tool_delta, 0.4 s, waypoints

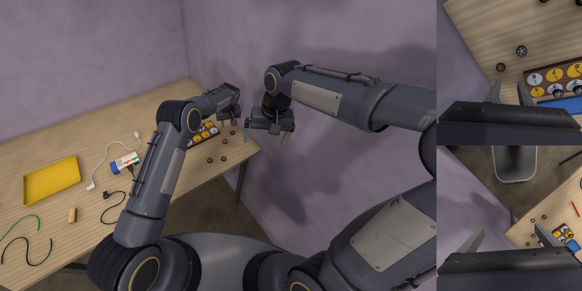R 149 466 373, 0 100 0, -99 0 11, 110. L 45 669 641, 1 98 22, -99 5 -15, 35. Camera 740, 0 80 60, 100 0 0

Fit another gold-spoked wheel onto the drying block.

R500500500500500500500 L513473519502490528500
